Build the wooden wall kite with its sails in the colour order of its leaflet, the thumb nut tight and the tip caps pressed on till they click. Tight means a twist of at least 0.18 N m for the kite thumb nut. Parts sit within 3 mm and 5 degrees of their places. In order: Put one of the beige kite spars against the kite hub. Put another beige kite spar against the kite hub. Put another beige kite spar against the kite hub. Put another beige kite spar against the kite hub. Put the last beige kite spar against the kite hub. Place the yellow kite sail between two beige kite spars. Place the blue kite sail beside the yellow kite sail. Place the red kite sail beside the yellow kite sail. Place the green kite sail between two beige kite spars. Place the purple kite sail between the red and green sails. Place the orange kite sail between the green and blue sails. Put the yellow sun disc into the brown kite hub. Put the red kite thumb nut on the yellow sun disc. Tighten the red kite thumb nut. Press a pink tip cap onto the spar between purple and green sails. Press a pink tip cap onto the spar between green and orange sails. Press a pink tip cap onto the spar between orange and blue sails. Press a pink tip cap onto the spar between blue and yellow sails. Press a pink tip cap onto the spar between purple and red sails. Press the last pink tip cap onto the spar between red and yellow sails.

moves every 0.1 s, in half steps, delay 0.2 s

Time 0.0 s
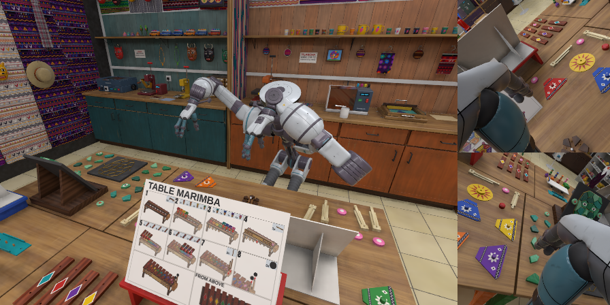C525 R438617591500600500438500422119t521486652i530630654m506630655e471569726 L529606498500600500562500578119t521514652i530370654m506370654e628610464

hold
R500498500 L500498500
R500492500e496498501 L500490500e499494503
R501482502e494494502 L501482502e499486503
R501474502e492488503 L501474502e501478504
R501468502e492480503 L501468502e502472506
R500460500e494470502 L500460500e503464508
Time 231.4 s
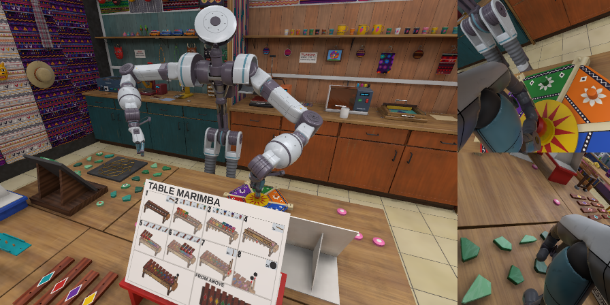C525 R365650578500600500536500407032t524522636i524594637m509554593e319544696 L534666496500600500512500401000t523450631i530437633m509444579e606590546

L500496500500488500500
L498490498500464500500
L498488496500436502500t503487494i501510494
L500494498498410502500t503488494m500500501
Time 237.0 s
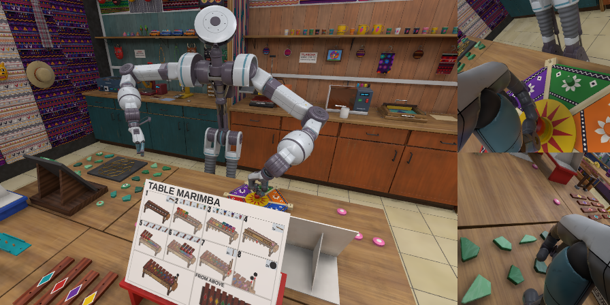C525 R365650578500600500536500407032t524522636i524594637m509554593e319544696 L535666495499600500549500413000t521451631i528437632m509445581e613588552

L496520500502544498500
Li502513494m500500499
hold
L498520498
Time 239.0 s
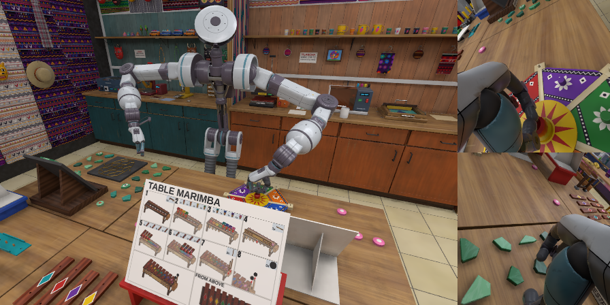C525 R365650578500600500536500407032t524522636i524594637m509554593e319543696 L535664494502600501599498512000t522451633i529436635m509444579e634569569

L500502502498446502500m500501504
L500500502498448502500m500501506
L500500504498448502500m500501504e512498524
L498500504498448500500i500501500
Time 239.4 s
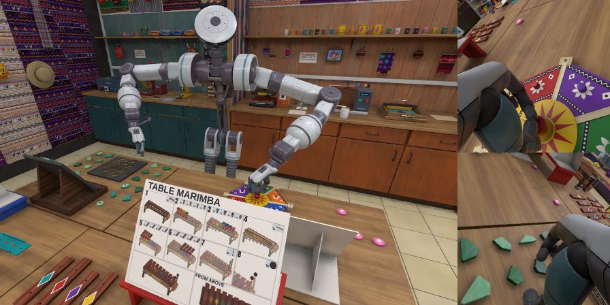C525 R365650578500600500536500407032t524522636i524594637m509554593e319543696 L536664494501600501587499550000t523451632i529434635m509445582e637562571

L500502504498448500500m500500501e506526528
L500500500496444500500m500500501
L500502502496438498500
L500500502496434498500
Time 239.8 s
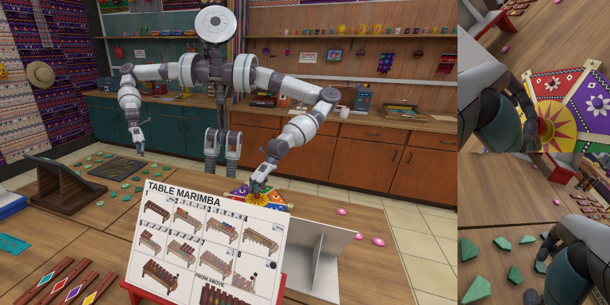C525 R365650578500600500536500407032t524522636i524594637m509554593e319543696 L536664495500600501562499579000t523451632i529435635m509445584e639566577

L502500502498424498500
L502500502498408498500
L500500504498394498500i500501500
L500500506498390498500t501498500
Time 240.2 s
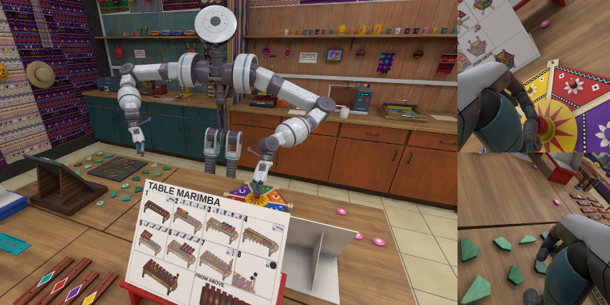C525 R365650578500600500536500407032t524522636i524594637m509554593e319543696 L536664495499600501511499599000t523451632i529435635m509446585e634586585

L498500504498388496500e376662504
L496504506500386494500
L492508506500398494500
L492516504500440494500
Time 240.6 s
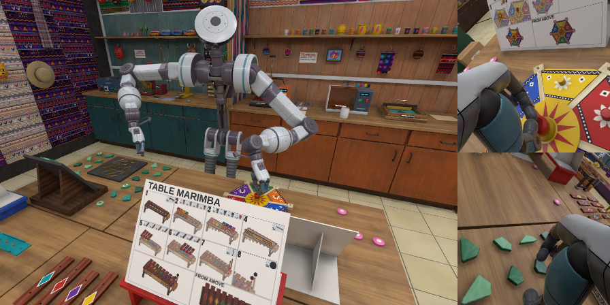C525 R365650578500600500536500407032t524522636i524594637m509554593e319543696 L537664496497600500436498577000t523451633i529435635m509446585e611619589

L498522502502486494500e476514492
L504520502502528496500e538470502
L506522504502558498500t501495498i500504499m500500501e578440512
L506522502502586498500t502489495i501510496m500500499e608406514
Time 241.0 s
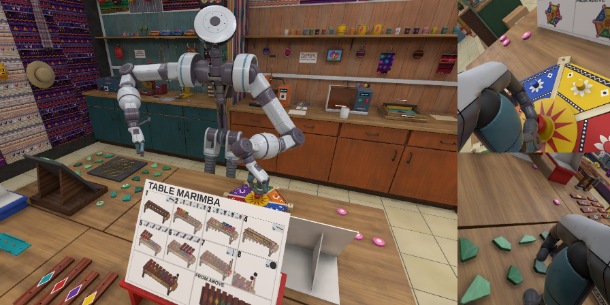C525 R365650578500600500536500407032t524522636i524594637m509554593e319544697 L536666496499600499423500564000t524451632i529435634m509446585e604625588

L504522500504602498500t503484492i502514493m500500497e624376508
L502520500504610500500m500500496e618352496
L502520502504612502500m500500496e602340482
L502522502504606502500m500499497e576344468
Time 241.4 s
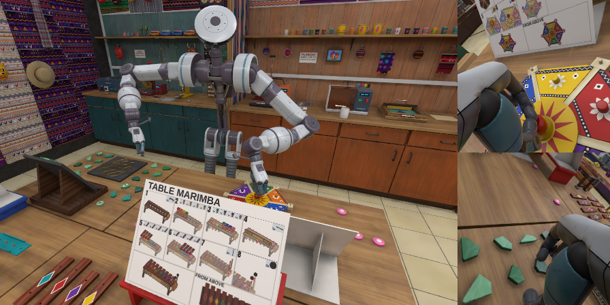C525 R365650579500600500536500407032t524522636i524594637m509554593e319544696 L536666495501600499480501598000t523450631i529436633m509445582e626601587

L500522504506600500500
L502522504506586500500m500499499
L502522504504568502500
L502522504504556502500m500500499
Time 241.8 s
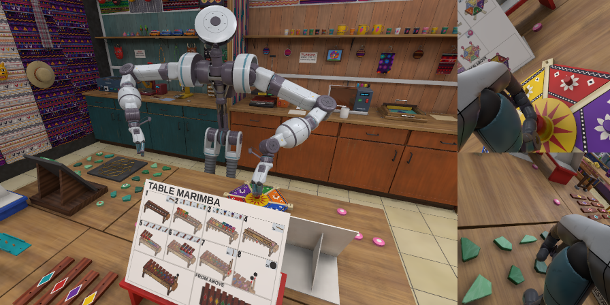C525 R365650579500600500536500407032t524522636i524594637m509554593e319544696 L536666495501600499549500587000t523450631i528436633m509444580e638572579

L502522504504552500500m500500499
L502522504502550498500
L502522504502550498500
L502522504502550498500
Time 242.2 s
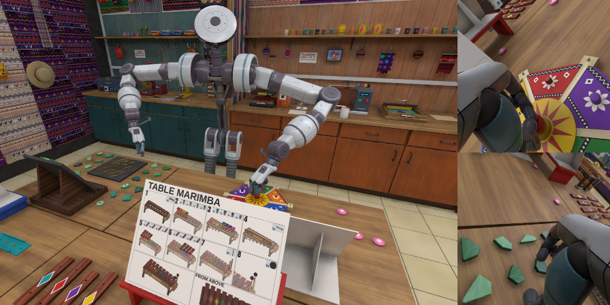C525 R365650579500600500536500407032t524522636i524594637m509554593e319544696 L536666495499600499578501563000t523450631i528436633m509444579e638563573

L500522504502550498500t503489495i502510496m500499497
L500522504502550498500t502493497i501506498
L500522504504554498500t502498499i501501500m500499497
L500522504504566498500t501501501i500498502m500499500e472550478
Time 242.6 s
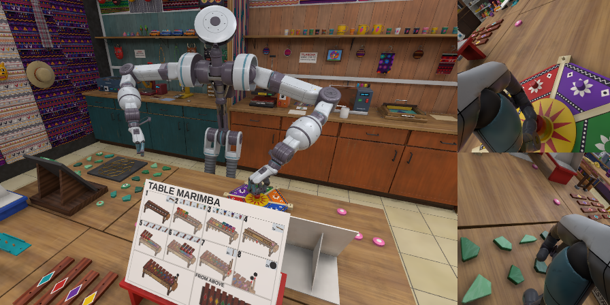C525 R365650578500600500536500407032t524522636i524594637m509554593e319544696 L535666494500600499595501532000t523450631i528436633m509443576e636565571

L498520506502576498500t501499500i500500501m500501504
L498520506502588498500t502492497i501506498m500502507
L498520506502602498500t503486494i502511495m500502505
L496520506502612498500t504485493i502513494m500500501
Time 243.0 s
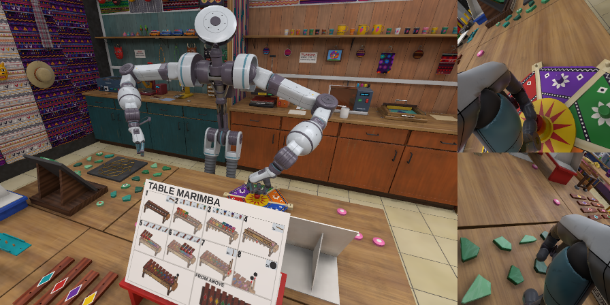C525 R365650578500600500536500407032t524522636i524594637m509554593e319544696 L535666494500600499598500480000t523451631i529436632m509444579e629576565

L496520506502616498500m500499498
L496520504502616496500e416546430
L498520504502616496500t504484494e422532434
L498520502502596496500m500500499e438522450
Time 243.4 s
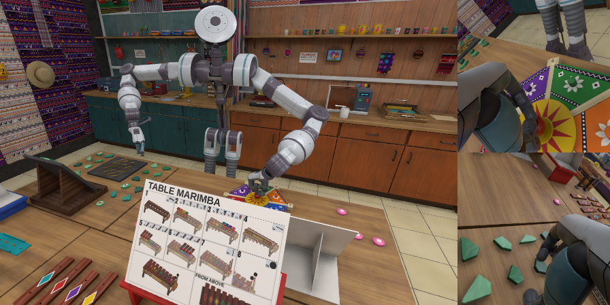C525 R365650578500600500536500407032t524522636i524594637m509554593e319544696 L534666495499600499553500415000t523450631i528437632m509444580e614587552

L500518502502552498500t504484493
hold
L500520500500504500500i503514493
L500520500500502500500
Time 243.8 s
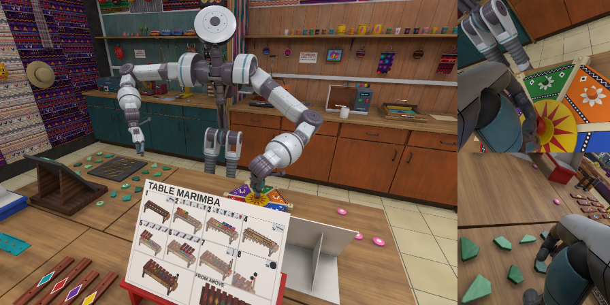C525 R365650578500600500536500407032t524522636i524594637m509554593e319544696 L534666496500600500512500401000t522450631i528436633m509444579e607589546

hold
L500518500
L500516502
L500510502
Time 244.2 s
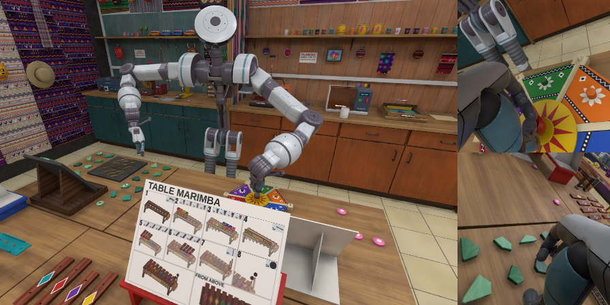C525 R365650578500600500536500407032t524522636i524594637m509554593e319543696 L534666496500600500512500401000t522450632i528436633m509444579e607589546

L500502502
L498496500500490500500
L496490498500466500500
L496490496500436502500t504487493i502511493
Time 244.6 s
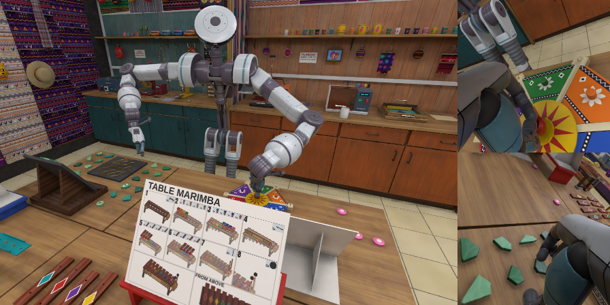C525 R365650578500600500536500407032t524522636i524594637m509554593e319543696 L534666495501600500514500401000t522450632i528437634m509444579e607589546

L500494498498408502500
L504500500498392502500m500500501
L506502500498386502500e582450568
L504502500498386504500
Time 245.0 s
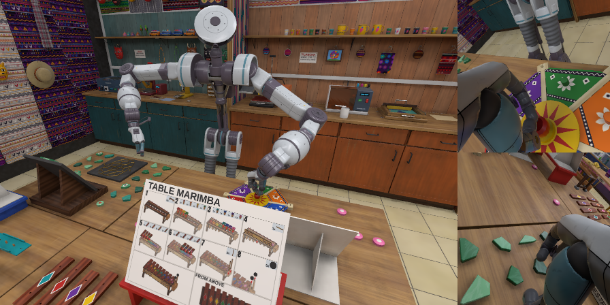C525 R365650578500600500536500407032t524522636i524594637m509554593e319543696 L534664495502600500568499426000t523449632i530437634m509444579e617585554

L504500500498390504500t503489494i500510494m500500499
L502498500496400504500t502493496i500506497m500499497
L502498500496418504500t502497498i499502499
L502500502496436504500t501501500i498498501m500499497
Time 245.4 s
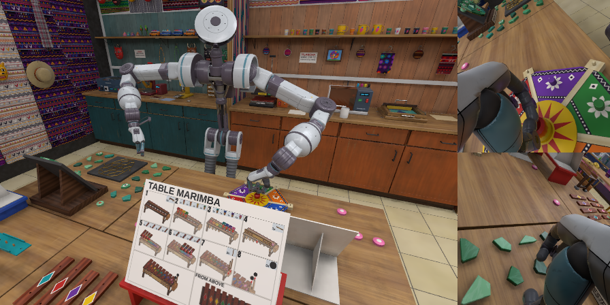C525 R365650578500600500536500407032t524522636i524594637m509554593e319543696 L535664494502600501600498496000t523449632i531437634m509444578e632572566

L502502502496442502500t501501500i499498501m500501502
L502502502498444502500t501501499m500502505
L500500502498448502500m500502506
L500502502498450502500m500501505e512496522
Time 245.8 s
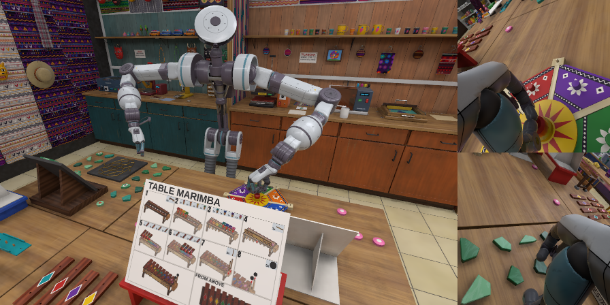C525 R365650578500600500536500407032t524522636i524594637m509554593e319543696 L535664494501600501592499540000t523452633i529435635m509444579e637563570

L500502504498450500500t501493496i501506496m500500504e510516528
L500502504498448500500t502487493i502512492m500500501
L500500502496444500500m500500496
L500498500496438500500t502493497i502506497m500500496
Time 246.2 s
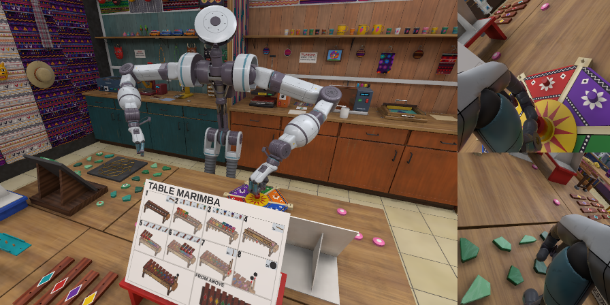C525 R365650578500600500536500407032t524522636i524594637m509554593e319543696 L536665495500600502571499570000t523450631i528436634m509445584e639564575

L500500500498434498500t502498499i502501499m500500496
L500502502498426498500t501503501i501497501m500500497
L502500502496410498500m500499499
L502500504496398498500m500500502
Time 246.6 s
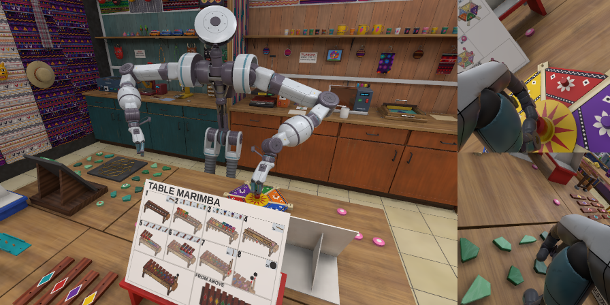C525 R365650578500600500536500407032t524522636i524594637m509554593e319543696 L536664495499600501531499595000t523451631i530435634m509445579e637576581

L500500504498390496500t500498499i500502499m500500505
L498500504500388496500t501490496i501509495e382668510
L496502506500388496500t502485492i502514491m500500501
L494506506500394494500t502488494i501511493m500500497
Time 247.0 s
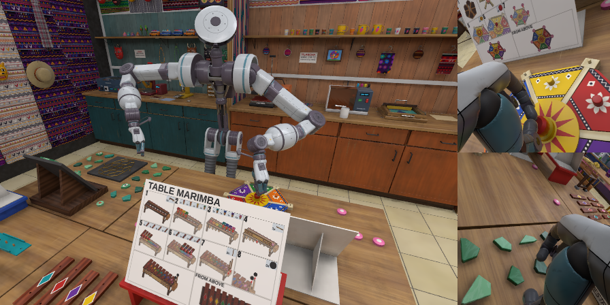C525 R365650578500600500536500407032t524522636i524594637m509554593e319543696 L537664496497600500456498590000t523450631i530435634m509445583e621609588

L494518506502430494500t502494497i501506497
L496522502502476494500t502499499i502502499m500500497e462528490
L504520502500520494500t501503501i501497501m500499497e526478498
L506518504500552496500t500504501i499496502m500499499e568448508
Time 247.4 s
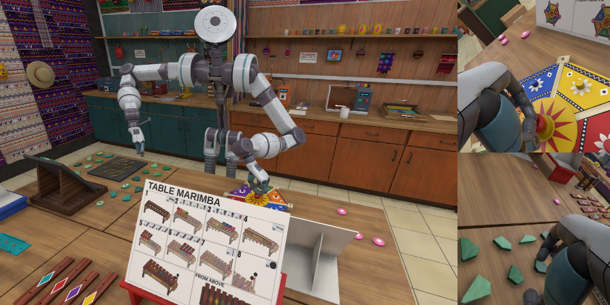C525 R365650578500600500536500407032t524522636i524594637m509554593e319544696 L536666496499600500418499558000t523450630i530436633m509445580e602626587

L506518502502580498500t500503502m500500502e602412512
L504518500504600500500m500501505e620376506
L502518498506610500500m500501505e618352496
L502518500506612500500e600342484
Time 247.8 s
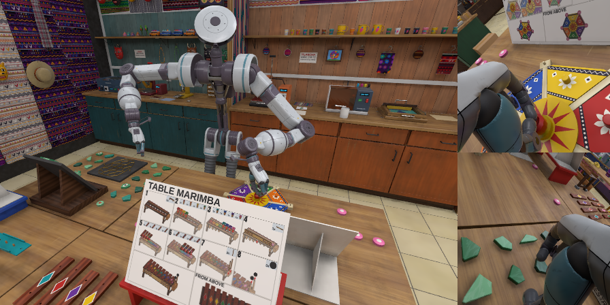C525 R365650579500600500536500407032t524522636i524594637m509554593e319544696 L536667496501600499457502590000t523451629i529435632m509445581e620609587

L500518500504608502500m500500502e578344472
L498520502504602502500
L498518502504590502500t501499501i500499503m500500502
L500518504504570502500t502492498i501505500m500500501
